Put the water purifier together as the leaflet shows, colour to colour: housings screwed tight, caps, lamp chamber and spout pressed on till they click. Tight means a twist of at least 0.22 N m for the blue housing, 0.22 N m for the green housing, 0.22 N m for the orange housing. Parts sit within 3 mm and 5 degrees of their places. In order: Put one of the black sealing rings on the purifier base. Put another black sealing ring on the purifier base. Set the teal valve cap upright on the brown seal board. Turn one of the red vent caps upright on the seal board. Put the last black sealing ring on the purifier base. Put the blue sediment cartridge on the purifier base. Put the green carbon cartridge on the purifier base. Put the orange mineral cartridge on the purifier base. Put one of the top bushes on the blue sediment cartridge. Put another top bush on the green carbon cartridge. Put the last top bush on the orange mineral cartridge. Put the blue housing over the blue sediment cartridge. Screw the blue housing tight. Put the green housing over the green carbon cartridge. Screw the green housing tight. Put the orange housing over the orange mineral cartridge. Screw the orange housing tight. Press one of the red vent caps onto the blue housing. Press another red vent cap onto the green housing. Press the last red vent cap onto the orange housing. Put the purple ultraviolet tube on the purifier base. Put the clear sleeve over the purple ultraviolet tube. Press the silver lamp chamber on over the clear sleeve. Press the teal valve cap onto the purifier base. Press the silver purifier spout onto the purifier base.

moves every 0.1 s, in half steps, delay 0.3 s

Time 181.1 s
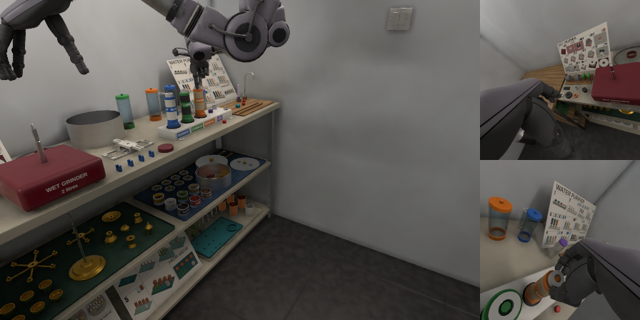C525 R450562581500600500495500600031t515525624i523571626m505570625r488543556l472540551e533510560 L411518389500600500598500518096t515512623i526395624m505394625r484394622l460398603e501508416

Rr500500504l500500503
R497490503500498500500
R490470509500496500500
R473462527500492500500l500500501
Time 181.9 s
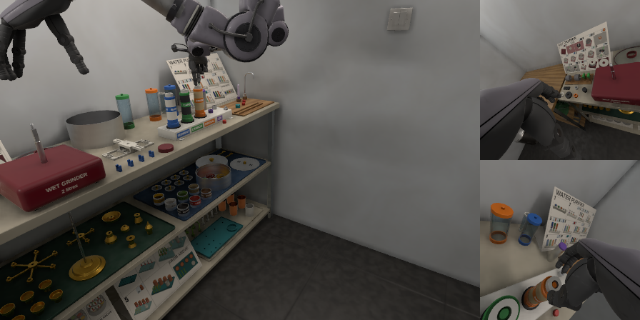C525 R447558583500600500492500600043t515518624i523577626m505576625r489540566l473538559e532509564 L411518389500600500598500518096t515512623i526395624m505394625r484394622l460398603e501508416

R424510580500480500500t500489500i501511500m500511500
R423510582500480500500t500491500
R424508580500480500500m500505500
R427510578499480502500
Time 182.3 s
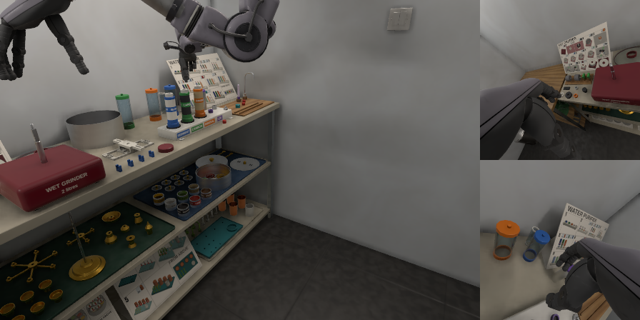C525 R433557599500600500479500598056t515511624i524582626m505583625r489540566l473538560e520504580 L411518389500600500598500518096t515512623i526395624m505394625r484394622l460398603e501508416

R429512574501480503500i500501500
R444514559502484501500
R461520540502490501500
R478518521501494503500
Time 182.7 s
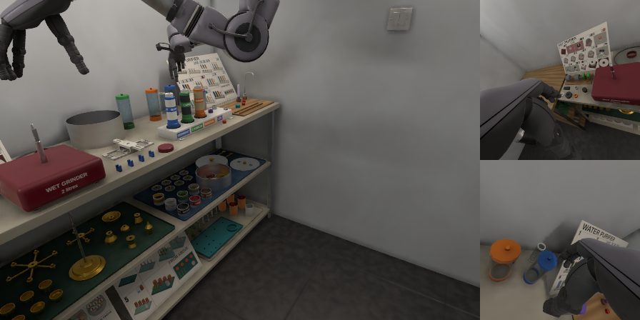C525 R417559616501600499465501594072t515503624i524590626m505591625r489540566l473538560e507499587 L411518389500600500598500518096t515512623i526395624m505394625r484394622l460398603e501508416

R492512508
hold
hold
hold
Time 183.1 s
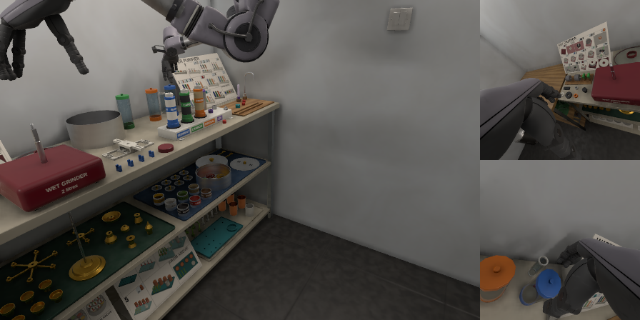C525 R408562625500600499457501590073t515502624i524591626m505591625r489540566l473538560e498498586 L411518389500600500598500518096t515512623i526395624m505394625r484394622l460398603e501508417

hold
R500518500501500498500
R501534498
R500538496
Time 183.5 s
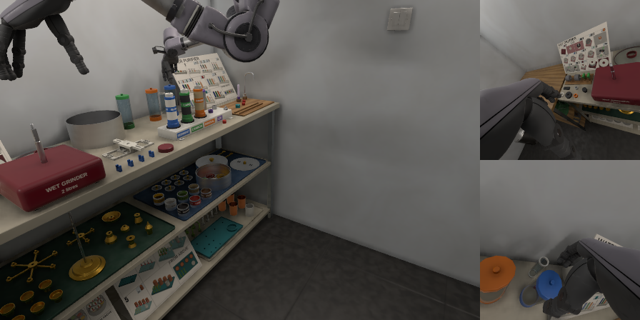C525 R407563626500600500457500590073t515502624i524591626m505591625r489540566l473538560e498498586 L411518389500600500598500518096t515512623i526395624m505394625r484394622l460398603e501508416

R500532500t500503500i500499500m500498500
R500522500t500506500i500496500m500495500
R498514499
Ri500496500m500496500
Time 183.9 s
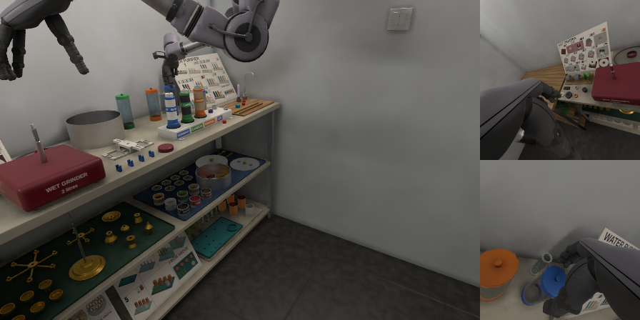C525 R407569625501600500457500590073t515502624i524591626m505591625r489540566l473538560e496500582 L411518389500600500598500518096t515512623i526395624m505394625r484394622l460398603e501508416

Rt500504500i500499500
R502500501t500509500i500497500m500496499r500500498l500500498
Rt500503500i500498500m500497500r500500501l500499500
Rt500504500i500495500m500495500r500500501
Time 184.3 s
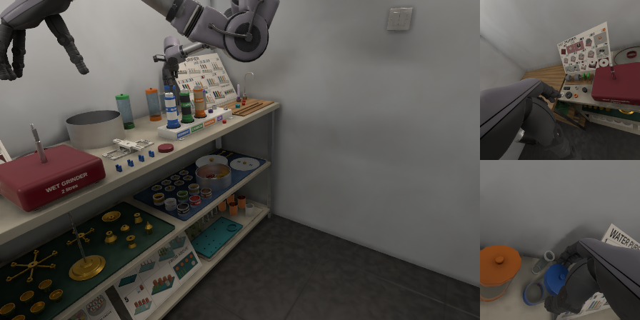C525 R407572625500600500457500590063t515508624i524586626m505586625r489540566l473538560e494501580 L411518389500600500598500518096t515512623i526395624m505394625r484394622l460398603e501508416

Rt500499500i499493500m500492500l500500501
Rt500499500i499490500m500497500
Rt500505500i500499500m500499500
R500498500t501517498i500499499m500497499r500500498l500500498
